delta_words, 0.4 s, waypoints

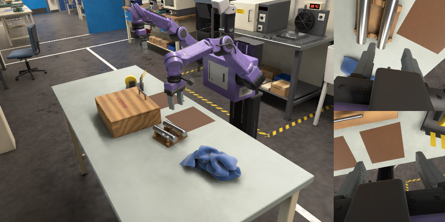R -181 430 1531, 0 100 0, -47 0 88, 94. L -1 591 1127, 0 100 0, 69 0 73, 50. Base. Camera 1644, -4 48 87, 100 8 0

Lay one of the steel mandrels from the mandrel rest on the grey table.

R right 0 L left 17 down 129 away 1 cw 5 B500500500
